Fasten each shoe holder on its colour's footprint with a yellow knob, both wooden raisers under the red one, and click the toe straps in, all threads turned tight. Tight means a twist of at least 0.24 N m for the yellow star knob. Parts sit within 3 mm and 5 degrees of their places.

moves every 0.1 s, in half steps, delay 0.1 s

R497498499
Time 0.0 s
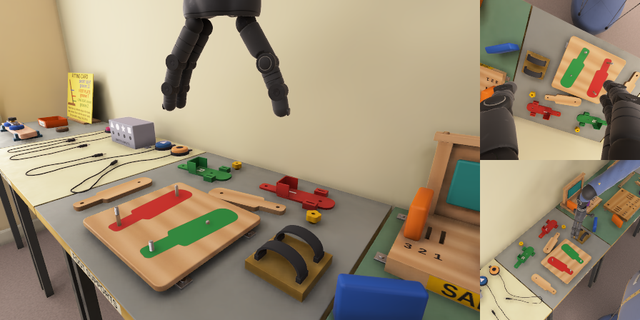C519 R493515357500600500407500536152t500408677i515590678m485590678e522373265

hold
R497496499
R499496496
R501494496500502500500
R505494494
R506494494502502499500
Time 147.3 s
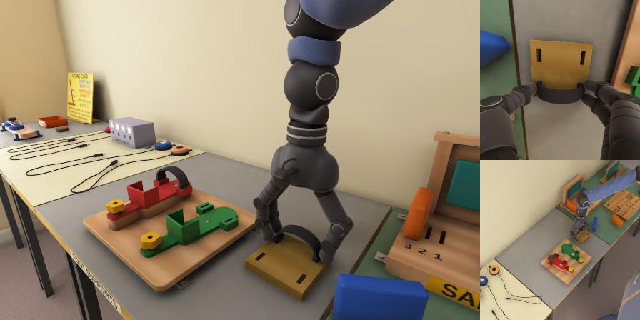C519 R525574352500600501424500565085t500446677i515553678m485553678e554448255

Rt500505500i500496500m500496500
Rt500510499i500493499m500493499
Rt500513499i500490500m500490500
Rt500511499i500492500m500492500
Rt500507500i500494500m500494500
Rt500505500i500496500m500495500
hold
Rm500496500
hold
R497494499
R497488499
R497480499
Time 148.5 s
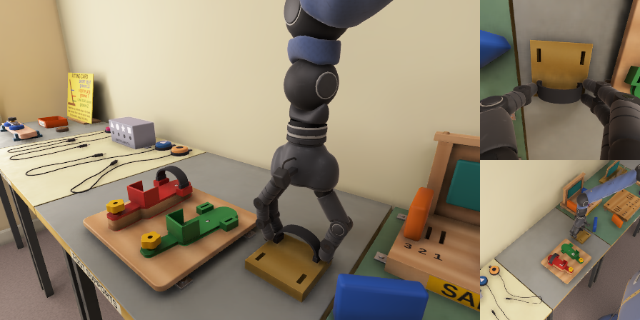C519 R525574352500600501424500565082t500447677i515551678m485551678e554448255

R497472499
R498458501
R496440501
R487422506500502500500
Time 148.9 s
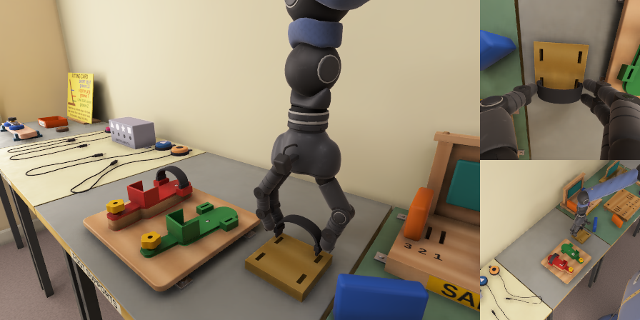C519 R526567352500600501424499565082t500447677i515551678m485551678e554447254

R474408512500504500500e494468508
R456410526e494460527
R435426539498504501500e491460553
R417452549498506501500e489466574
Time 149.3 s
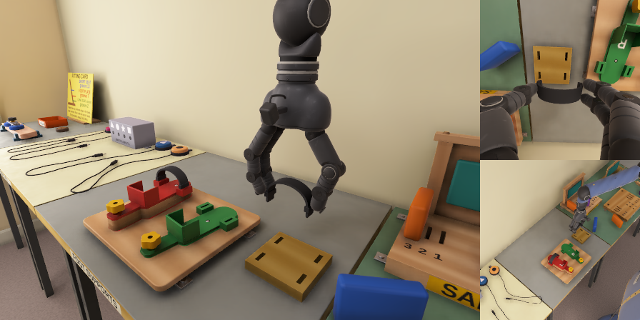C519 R519550355500600501426499567082t500447677i515551678m485551678e553441254

R410476553498506501500e487470586
R406494554500504500500
R406508554500504500500
R416524547500504500500
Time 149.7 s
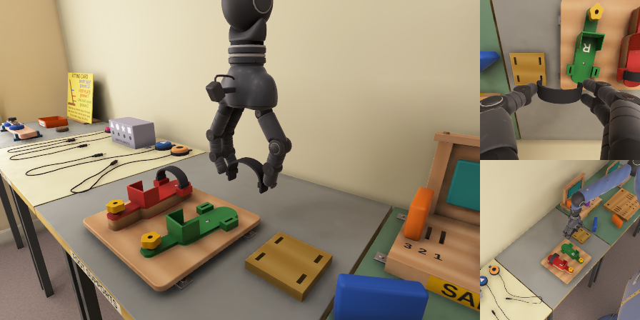C519 R500546366501600500428500570082t500447677i515551678m485551678e550434272

R432542538501504502500e486512571
R453548525503504501500e490516549
R474546512
R489538504
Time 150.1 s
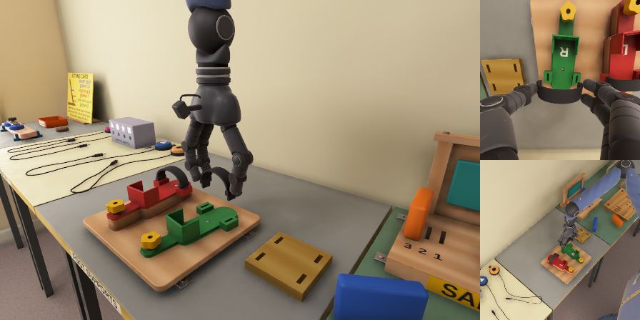C519 R488555374501600500430500572082t500447677i515551678m485551678e546434289

R496528499
R497518499
R497514499
R497514499
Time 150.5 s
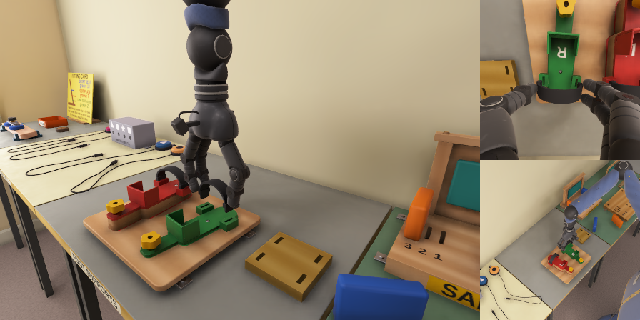C519 R487561374500600501430500572082t500447677i515551678m485551678e546438291

R498512501
R498508501
hold
hold
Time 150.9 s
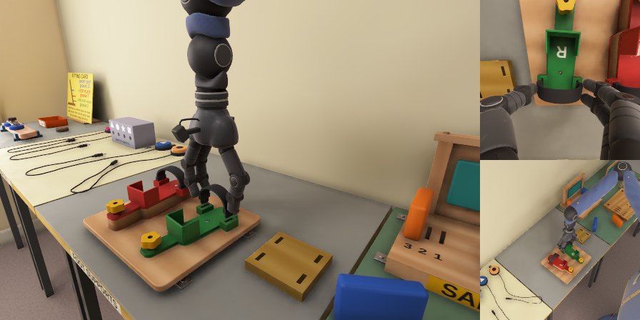C519 R487564374500600501430499572082t500447677i515551678m485551678e546440292

hold
R497500497499502498500
R497504497
R496506499501502497500
R497506499
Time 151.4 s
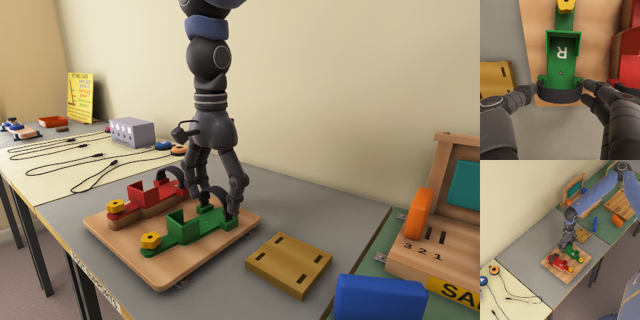C519 R487565374501600501431500573082t500447677i515551678m485551678e546440293

R497508499
R497510499
R497510499
R497506499
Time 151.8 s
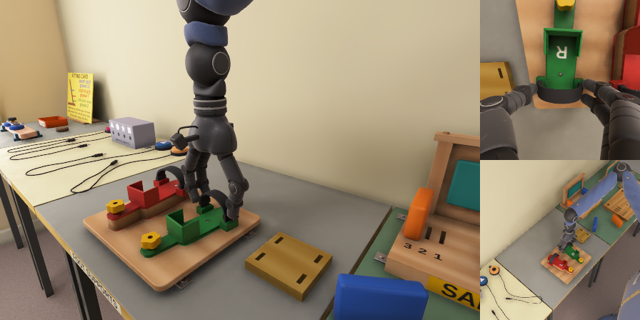C519 R487568374501600501431500573082t500447677i515551678m485551678e546441293

hold
hold
hold
R497502499
R497506499
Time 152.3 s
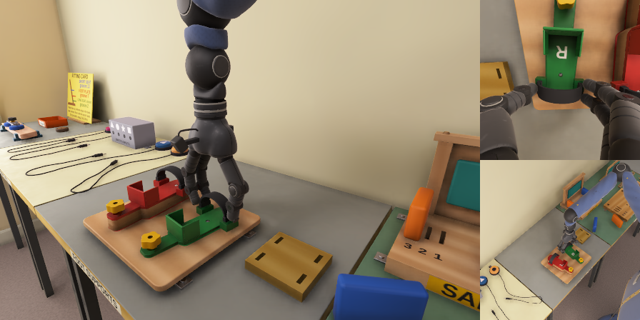C519 R487568374501600501431500573082t500447677i515551678m485551678e546442293

R497512499e499504504
R497518499
R497524499t500507500m500495500
R497528499
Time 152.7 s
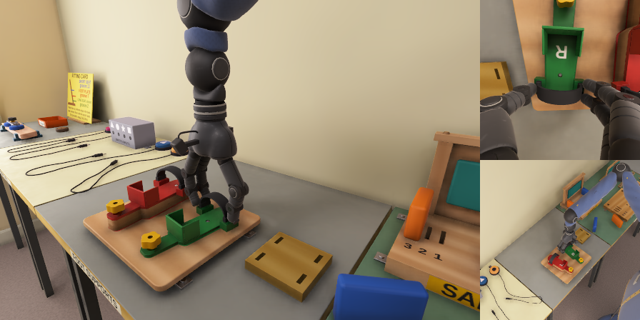C519 R487569374502600502431500573083t500446677i515551678m485551678e546442294

R497524499498500501500t500510500i500494500m500493500
R499520496
R499512496t500512499i500493500m500493500
R499504496
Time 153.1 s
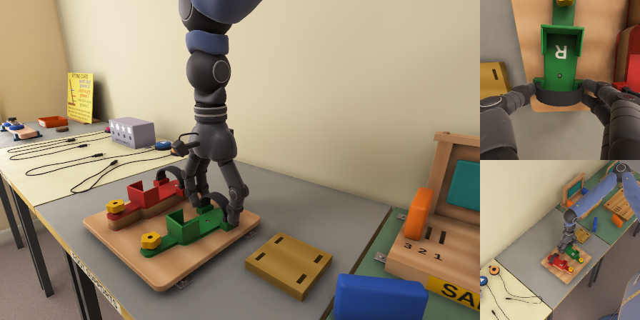C519 R487570374501600502431499573084t500445676i515551677m485551678e546443294

R499504496t500514499i500492500m500491500
hold
Rt500515499i500490500m500490500
hold
R497504497t500516499i500489500m500488500
R497500497
R497496499t500518498i500487499m500486499
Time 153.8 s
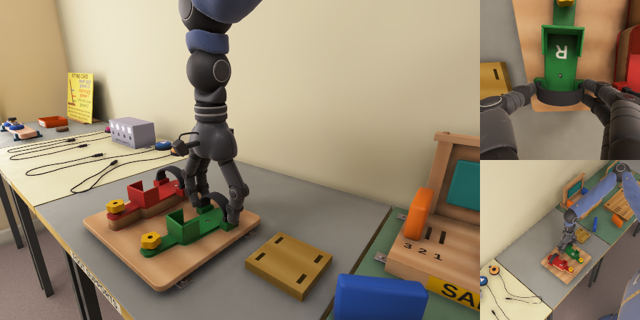C519 R487570374501600501431500573083t500446676i515551678m485551678e546443294

R497494499
R497492499t500519498i500485499m500485499
hold
R496494499t500520498i500484499m500483499
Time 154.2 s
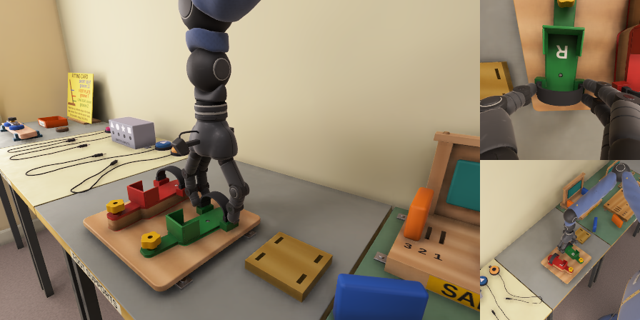C519 R487569374501600501431500573083t500446676i515551678m485552678e546442294

Rt500521498i500483499
R497496499t500522497m500482498
hold
Rt500524497i500482498m500481498
Rt500519499i500486499m500485499
Rt500506500i500495500m500495500
Rt500499500i500501500m500501500
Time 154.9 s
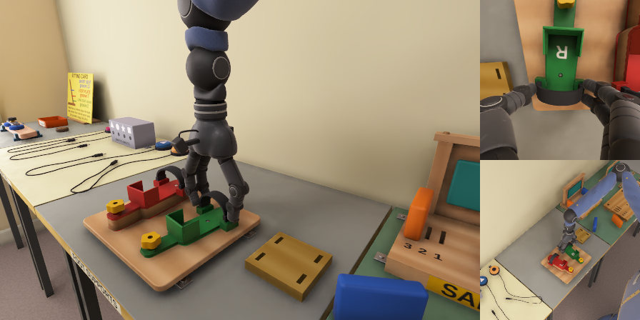C519 R487569374501600501431500573085t500445677i515552678m485552678e546442294

Rt500498500i500502500m500502500
Rt500498500i500502500m500502500
hold
R497496499i500501500
R498490501m500501500
R496482501499500503500
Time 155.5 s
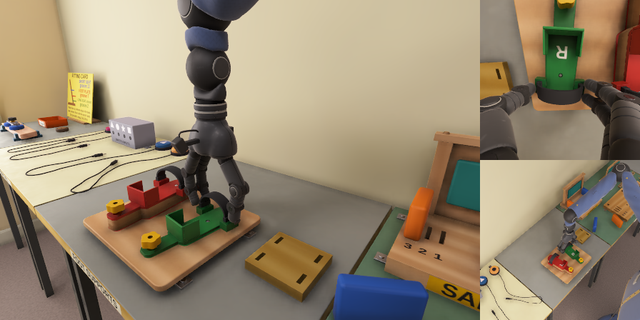C519 R487569374501600501431500573088t500443677i515554678m485554678e546442294

R496474501
R498474501
R497482499
hold
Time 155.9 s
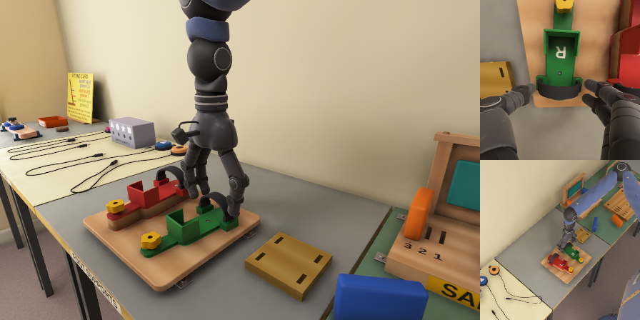C519 R487565374500600500431500573089t500443677i515554678m485554678e546440293

hold
Rt500501500
Rt500504500i500496500m500496500
R497494499t500512500i500488500m500488500
Rt500512500i500488500m500488500
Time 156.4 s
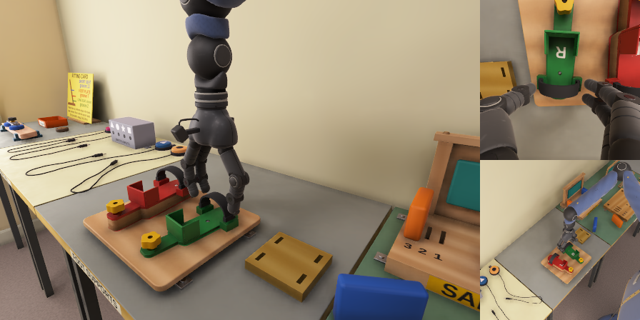C519 R487564374500600500431500573087t500445677i515554678m485554678e546440293

R497492499t500511500i500490500m500489500
Rt500508499i500494499m500494499
R497494499t500502500i500497500m500497500
Rt500506499i500495499m500495499
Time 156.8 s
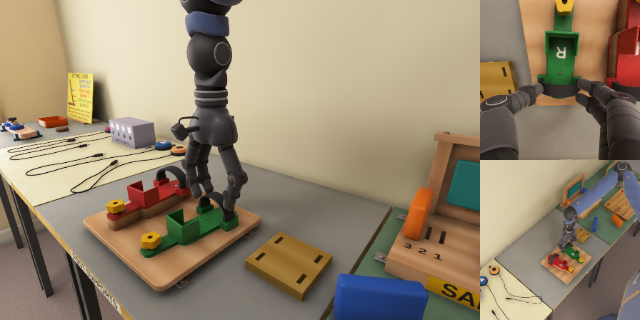C519 R487563374500600500431500573060t500458676i515541678m485541678e546440293

R498496501t500504500i500497500m500496500
Rt500505500i500496500m500496500
Rt500505500m500496500
R497500499i500496500
R497502499t500505499m500496499
R497506499t500504499e501502497
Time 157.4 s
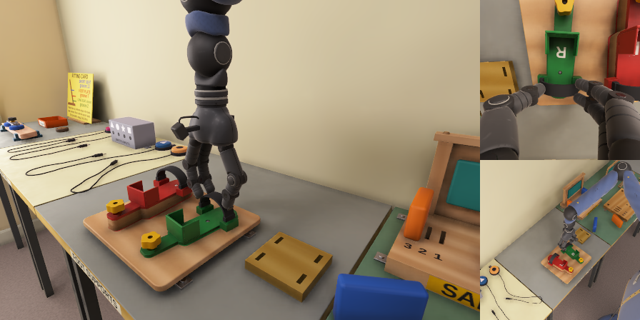C519 R487563374500600500431500573054t500461677i515537678m485537678e546440293

R497514499i500498500m500497500e502506499
R497522499t500503500m500498500e501514504
R497528499t500503500i500499500e503518503
R499534498t500503500m500499500e503522503
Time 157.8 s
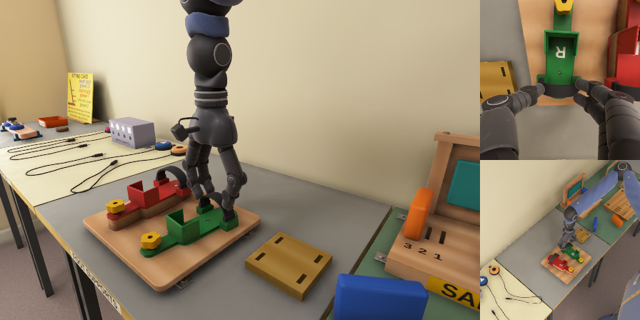C519 R487564374500600501431500573055t500460676i515537678m485537678e546440293

R499536498t500503500e504520501
R499538498e503522503
Rt500505501i500498501m500498501e503522503
R501538496t500508500i500497501m500496501
